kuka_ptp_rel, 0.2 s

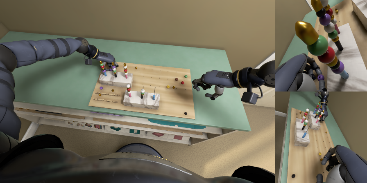R joints 88 78 -100 128 91 -45 -8, 403 -221 162, -6 4 -100, 57 82 -1, 13, tips 17 27 106, 17 67 108, 7 44 74, -10 41 66, -21 39 60. L joints 78 46 -108 70 131 -41 -64, 582 244 18, -6 -3 -100, -43 90 0, 4, tips 18 -33 106, 18 -59 108, 6 -44 70, -9 -40 61, -20 -39 55. Torso joints 715. Base. Head 8 60. Camera 117 10 610, 50 7 -86, 14 -99 0

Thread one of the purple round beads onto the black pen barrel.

R: PTP_REL {A1 -0.16, A2 -0.05, A3 -0.11, A4 -0.09, A5 -0.13, A6 0.19, A7 -0.05}
R: GRIP(13.1)
L: PTP_REL {A1 3.66, A2 1.37, A3 -1.92, A4 3.68, A5 -0.73, A6 0.03, A7 3.11}
L: GRIP(0.0)
L: SET_middle({middle_x 0.0, middle_y -0.1, middle_z -1.8})
L: SET_ring({ring_x 0.1, ring_y 0.1, ring_z -1.7})
L: SET_little({little_x -0.5, little_y 0.0, little_z -1.6})
SET_torso({t1 1.3})
